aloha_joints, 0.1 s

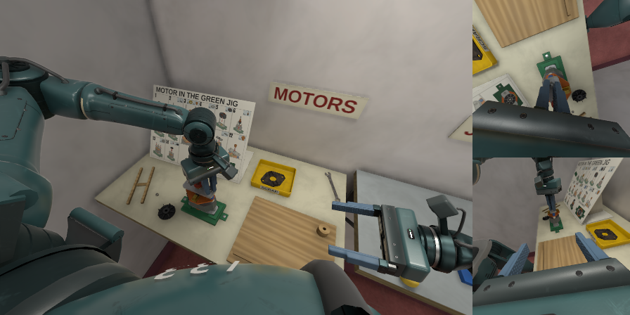R joints 52 69 -76 124 -40 35 -81, 340 -85 199, 1 95 -31, 100 -1 0, 92. L joints 101 59 -114 126 87 -75 123, 356 228 134, -2 0 -100, -84 54 1, 9. Torso joints 443. Base. Head 24 44. Camera 104 34 555, 66 29 -69, 41 -91 0
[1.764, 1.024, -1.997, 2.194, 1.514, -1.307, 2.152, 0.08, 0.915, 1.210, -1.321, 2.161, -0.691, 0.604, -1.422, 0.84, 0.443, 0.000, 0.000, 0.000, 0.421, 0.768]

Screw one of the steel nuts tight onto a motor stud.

[1.751, 1.030, -1.981, 2.196, 1.508, -1.312, 1.640, 0.00, 0.915, 1.211, -1.321, 2.161, -0.691, 0.604, -1.422, 0.84, 0.443, 0.000, 0.000, 0.000, 0.420, 0.766]
